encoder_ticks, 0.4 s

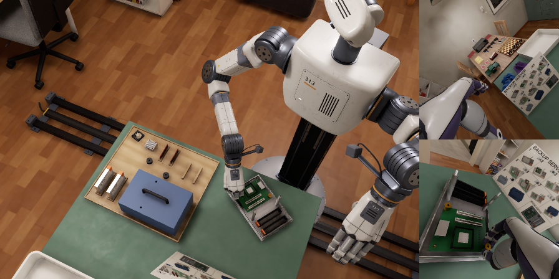R joints 2 39 -45 116 24 -51 7, 368 -106 37, -1 0 -100, 71 70 0, 6, tips 16 36 123, 24 58 125, 6 57 125, -9 41 58, -21 41 53. L joints 109 54 -66 104 82 -102 47, 523 259 602, 0 0 -100, -100 0 0, 96, tips 15 12 123, 21 -106 124, 4 -106 125, -13 -107 122, -28 -104 102. Torso joints 783. Base. Camera 954 171 1487, -42 -30 -86, -62 79 3
2069,2493,1542,3370,2323,1463,2128,6,16,36,123,24,58,125,6,57,125,-9,41,58,-21,41,53,3287,2662,1300,3227,2979,893,2579,96,15,12,123,21,-106,124,4,-106,125,-13,-107,122,-28,-104,102,783,0,0,2048

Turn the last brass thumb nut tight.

1884,2220,1676,3393,1833,1263,2515,0,16,49,119,23,52,123,6,50,121,-10,41,57,-21,41,51,3287,2660,1299,3226,2978,893,2579,96,15,12,123,21,-106,124,4,-106,125,-13,-107,122,-28,-104,102,783,0,0,2048
